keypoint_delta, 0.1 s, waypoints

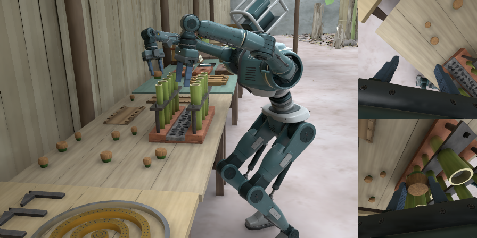R -132 347 1956, 18 94 -29, 85 0 53, 46. L 0 275 1348, -17 98 -4, -34 -2 94, 77. Base. Camera 1350, -1 30 95, 100 5 0

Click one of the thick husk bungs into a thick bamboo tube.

R569460529511500506493500498 L500500500500500500498499499 B500500500
